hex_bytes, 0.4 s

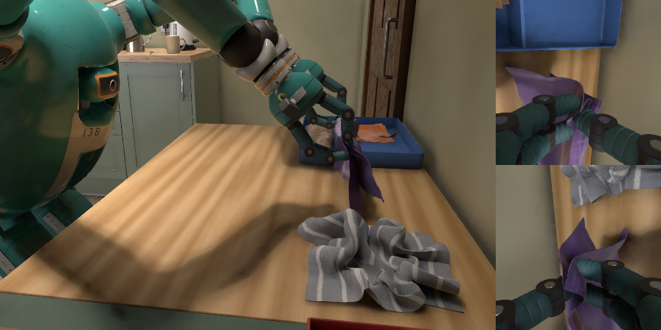R 154 195 650, 71 69 -11, -68 72 12, 0, tips 0 -7 142, 12 6 144, -12 8 145. L 192 194 867, 71 69 -13, 68 -72 -12, 0, tips 0 4 142, 12 -7 145, -12 -6 145. Base. Camera 318, 0 32 95, 100 1 0

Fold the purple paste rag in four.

7F992C73B800800800FFF8008008008008008008008008008096D6747800800800FFF800800800800800800800800800800800800
